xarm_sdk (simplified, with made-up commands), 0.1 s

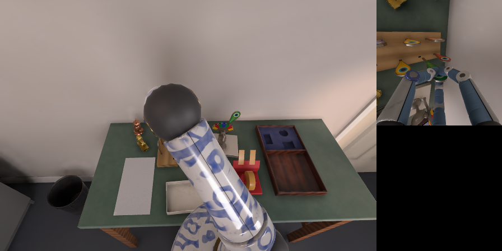R 599 215 156, 55 0 -83, 73 -48 49, 0, tips 0 -7 145, 5 2 145, -9 5 146. Base. Head -2 50. Camera 17 149 826, 64 -2 -76, -3 -100 0
arm.set_servo_cartesian([599.4, 215.2, 155.6, 149.7, -15.2, 65.5])
arm.set_gripper_position(0)
arm.move_thumb(0.0, -7.3, 145.2)
arm.move_index(5.3, 2.0, 145.4)
arm.move_middle(-9.4, 5.1, 146.3)
base.move(0.0, 0.0, 0.0)
head.move(-1.6, 49.8)

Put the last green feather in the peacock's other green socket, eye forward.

arm.set_servo_cartesian([598.2, 208.5, 179.2, 150.0, -14.6, 67.0])
arm.set_gripper_position(80)
arm.move_thumb(0.0, 8.3, 135.5)
arm.move_index(-16.1, -8.7, 128.4)
arm.move_middle(14.8, -8.6, 128.7)
